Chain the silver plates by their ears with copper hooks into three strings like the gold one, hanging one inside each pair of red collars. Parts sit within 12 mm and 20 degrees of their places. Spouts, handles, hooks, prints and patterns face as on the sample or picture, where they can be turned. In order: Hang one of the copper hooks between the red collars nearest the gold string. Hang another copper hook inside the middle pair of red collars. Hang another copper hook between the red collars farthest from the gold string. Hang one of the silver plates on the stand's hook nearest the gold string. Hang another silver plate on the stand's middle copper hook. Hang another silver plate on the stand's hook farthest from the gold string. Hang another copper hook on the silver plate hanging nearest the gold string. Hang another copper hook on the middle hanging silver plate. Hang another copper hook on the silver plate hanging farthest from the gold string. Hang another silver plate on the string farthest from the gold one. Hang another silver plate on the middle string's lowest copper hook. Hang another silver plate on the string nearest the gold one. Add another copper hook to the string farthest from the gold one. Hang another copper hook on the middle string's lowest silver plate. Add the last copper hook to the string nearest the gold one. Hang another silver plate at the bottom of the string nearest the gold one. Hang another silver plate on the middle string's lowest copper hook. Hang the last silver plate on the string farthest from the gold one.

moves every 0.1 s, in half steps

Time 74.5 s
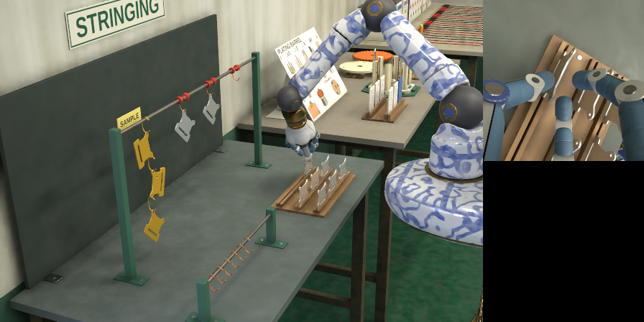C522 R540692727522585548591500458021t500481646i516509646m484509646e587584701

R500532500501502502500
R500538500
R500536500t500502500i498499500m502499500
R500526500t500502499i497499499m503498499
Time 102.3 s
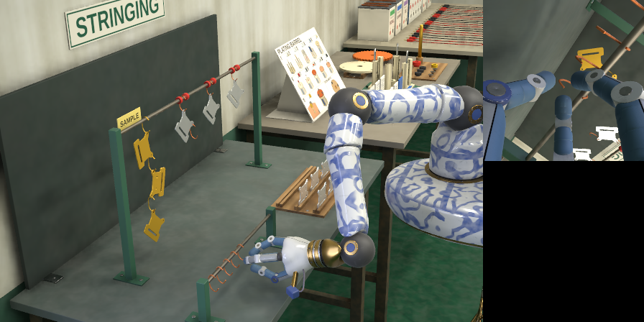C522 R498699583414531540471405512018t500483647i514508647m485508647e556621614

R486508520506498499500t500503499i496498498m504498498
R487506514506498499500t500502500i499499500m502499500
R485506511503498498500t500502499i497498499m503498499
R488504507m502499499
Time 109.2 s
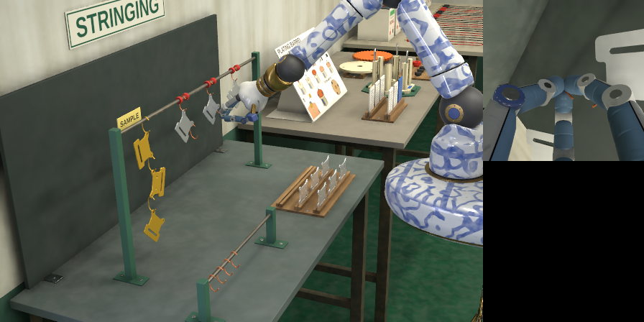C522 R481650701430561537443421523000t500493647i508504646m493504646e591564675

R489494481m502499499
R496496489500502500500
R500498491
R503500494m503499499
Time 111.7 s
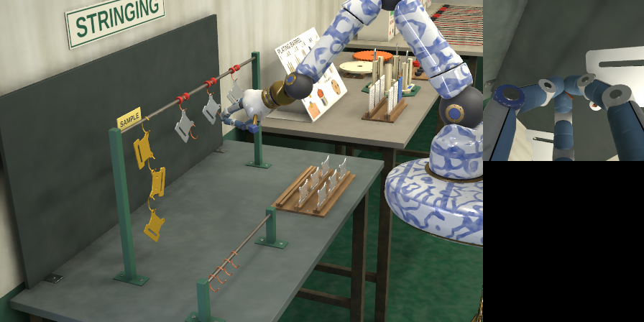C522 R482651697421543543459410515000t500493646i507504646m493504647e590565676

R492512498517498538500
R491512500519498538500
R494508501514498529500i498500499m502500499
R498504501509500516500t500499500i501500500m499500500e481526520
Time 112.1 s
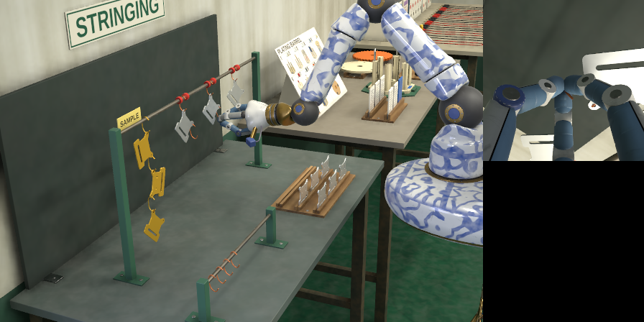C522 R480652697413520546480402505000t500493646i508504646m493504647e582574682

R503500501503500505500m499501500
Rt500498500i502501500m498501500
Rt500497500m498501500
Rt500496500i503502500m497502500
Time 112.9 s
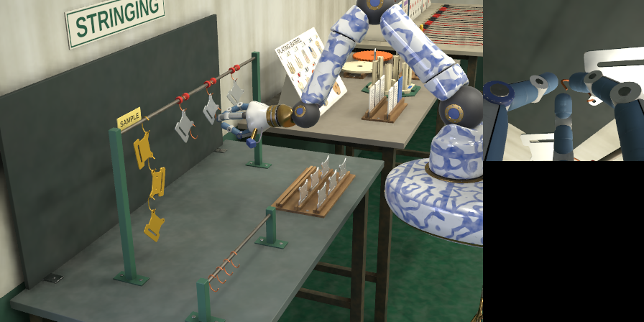C522 R480652697413519546481402504015t500485647i513508646m486508647e581575684

hold
hold
hold
R500500500
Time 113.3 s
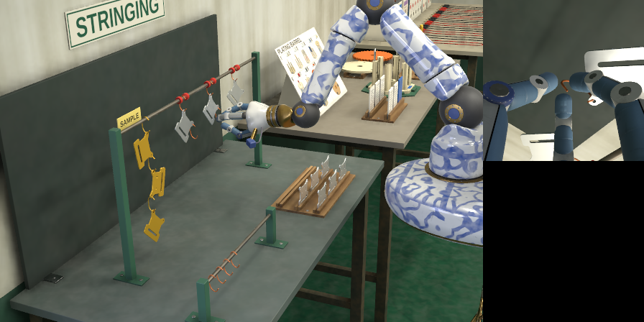C522 R480652697413519546481402504015t500485647i513508646m486508647e581575684

hold
R509500495
R527500487
R544500477
R553500468
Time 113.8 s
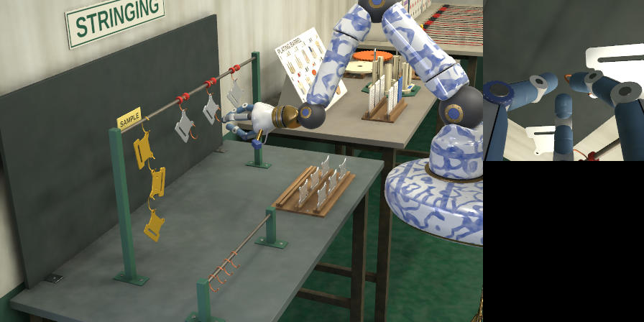C522 R485653694413519546481402504015t500485647i513508646m486508647e583574683

R549506449499500498500
R540514429499500494500
R527522409498500492500t500494500i505503500m495503500
R518528398497500490500e469510465
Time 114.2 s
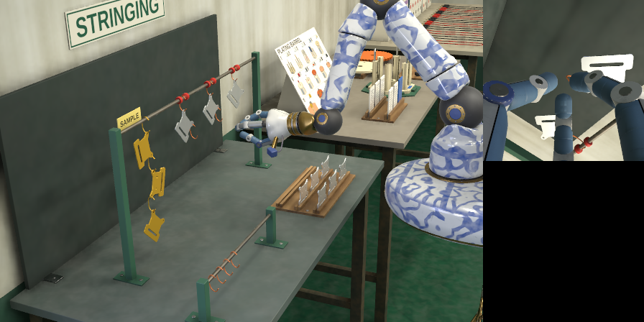C522 R494655680414522545478403505017t500484647i514508646m486508647e582571677

R515530393498502488500e464514461
R514528391497502486500e464514454
R513526389496504484500e464516449
R513526389494506485500
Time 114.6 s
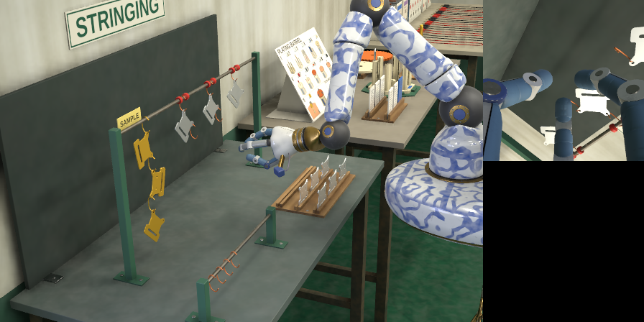C522 R497662658417531546469405509026t500479647i518511646m482511647e574575667

R514526391494506485500
R511524390495506487500
R511526390495506487500
R511528390496506489500e462542441
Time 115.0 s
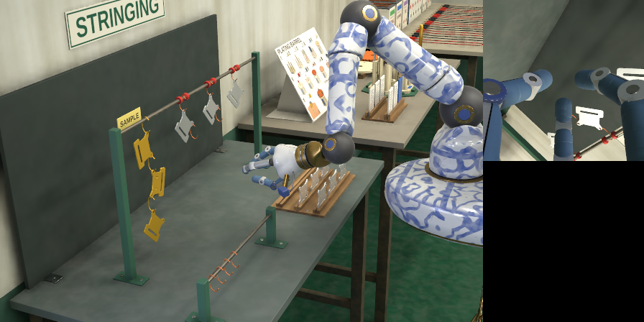C522 R500668635423542548460409514026t500479647i518511646m482511647e567580655

R509528391497504490500
R507530390496504493500
R507532390495502496500
R505536391
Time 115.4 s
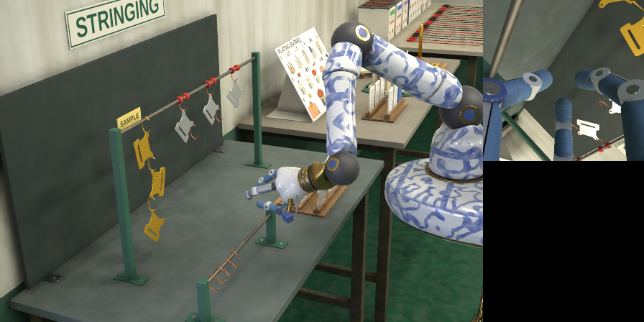C522 R502674612427547549455412518026t500479647i518511646m482511647e560590640

R502538393498498504500e480562424
R500542394498494508500
R496546396498492513500
R495548397501490518500
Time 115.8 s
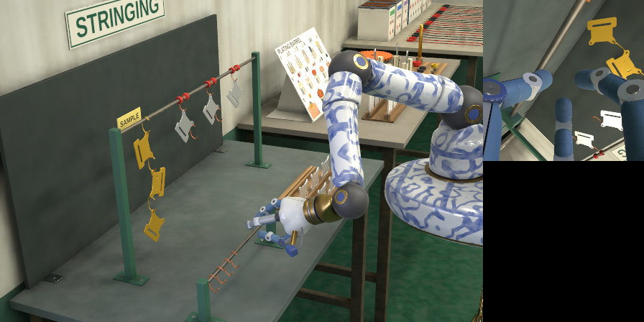C522 R502683590424545547459411518026t500479647i518511646m482511647e557604623

R491552406500486521500
R485552421500486521500
R479550450501488518500
R471546477501492511500
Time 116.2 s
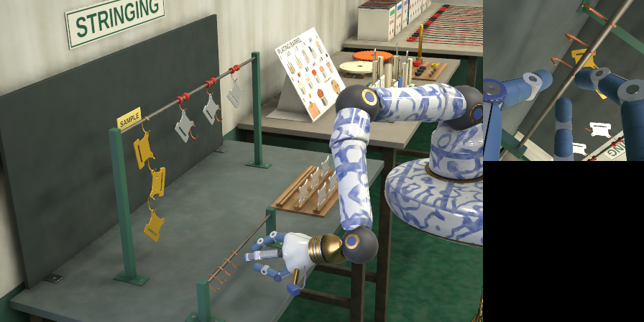C522 R499694573416533542470406514026t500479647i518511646m482511647e559619608

R473534497500494504500
hold
R497502502
hold
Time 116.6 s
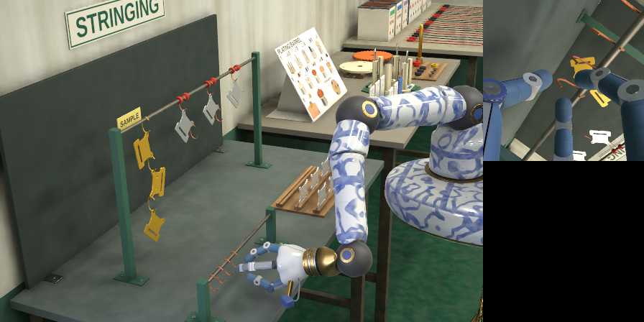C522 R495698573414531541472405513026t500479647i518511646m482511647e559623607

hold
hold
R495504512502498499500t500503500i498499500m503498500
R491510524504498500500t500505500i496498500m505497500
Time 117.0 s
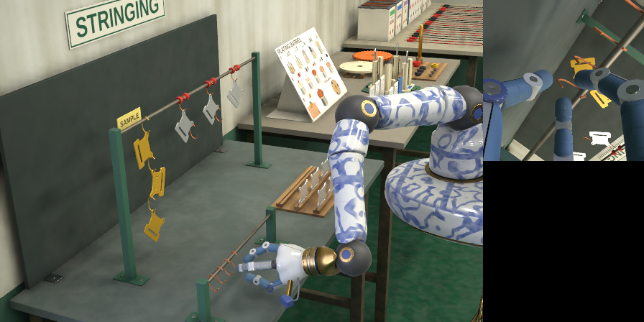C522 R495699574414531540471405512024t500480647i517510646m483510647e559623607

R487512526504498500500
R487510521505498497500t500505500i496497500m504498500
R487506514505498497500t500502499i498499499m503498498
R485504511t500502499i497498499m504498498e493508511
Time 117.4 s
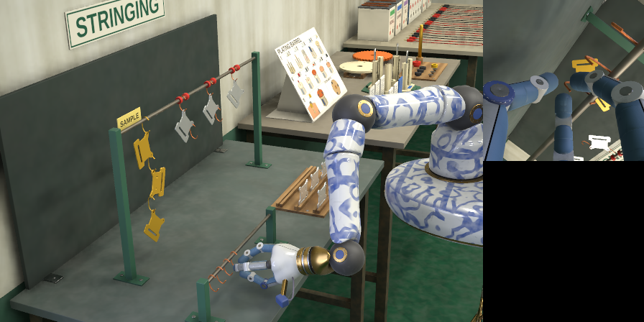C522 R492700578414531540470405508014t500485646i513508646m488507646e558623609

R487504505502500499500i499499500m501499500
R490504506502500499500t500502500i498499500m502499500
hold
R498500501t500501500i499499499
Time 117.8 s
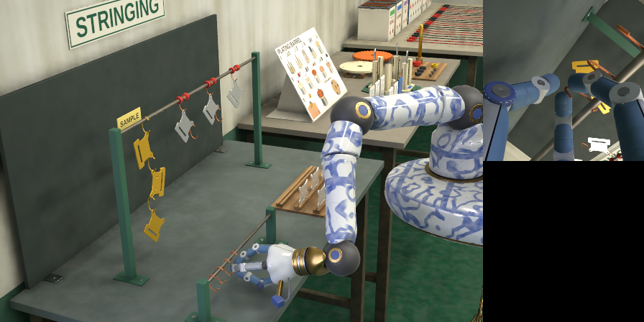C522 R490701579414531540470405507010t500487646i512507646m490506646e557625611

Ri499499500
Ri498499500m501499500
Rt500503501i498499501m503499501
Ri497498501
Rt500504501i497498501m503498501
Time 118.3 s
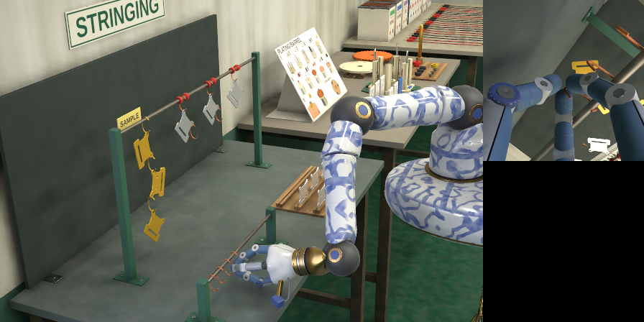C522 R490701579414531540470405507005t500490647i509505647m492505647e557625611

Rt500505500i496498500m504497500
Rt500505500i495497500m504497500
Rt500502499i497498498m503498498
Ri496498497m503498497
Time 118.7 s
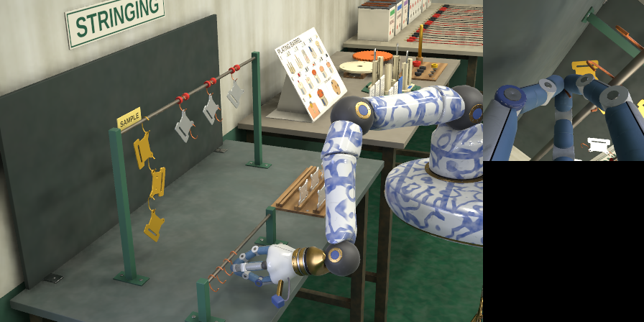C522 R490701579414531540470405507000t500492647i508504647m493504647e557625611

R499494503495502503500
R499488507489504504500t500502498i497499498m503499498
R497488511487504501500
R494494513493502495500
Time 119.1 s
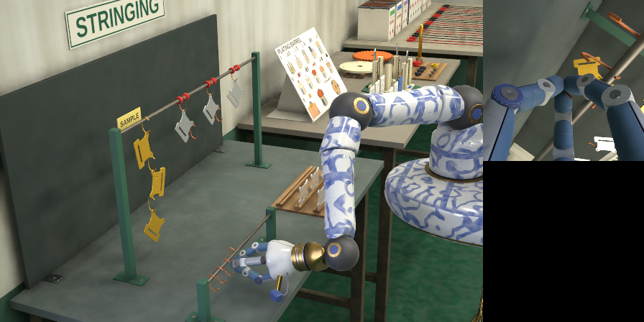C522 R489699580414533540471406515000t500492646i507504647m493504646e556623612

R491500512494500490500
R493504511493500483500
R495510507489500476500
R499514503488500470500
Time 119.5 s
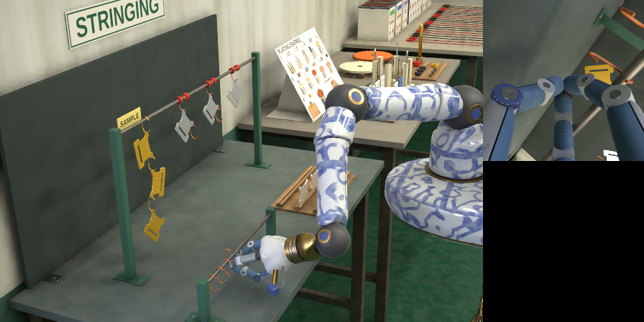C522 R488701582419546537458411520000t500492646i507504647m493504646e554619618

R510518494487500468500
R524516489486500471500
R535506485488500475500
R538490483491500480500
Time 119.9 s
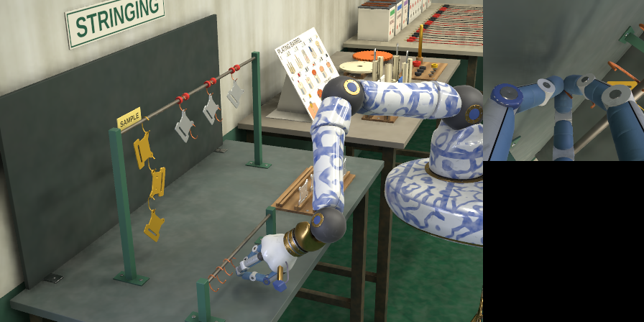C522 R494704580430564532442423527000t500492646i507504647m493504646e553616623

R540474482495500487500
R537462484
R524438489e508464507
R510426494
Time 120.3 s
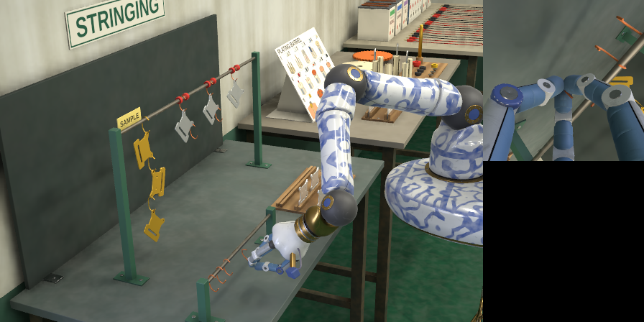C522 R500694576433567531439426528000t500492646i507504647m493504646e555610624

R503448501
hold
hold
R500500500
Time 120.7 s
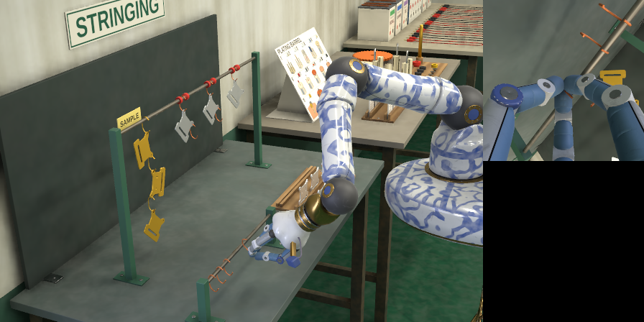C522 R500690576433567531439426528000t500492646i507504647m493504646e555606626

R501496506501502502500
R506482543499510507500
R511468584500516512500
R512460610500518512500
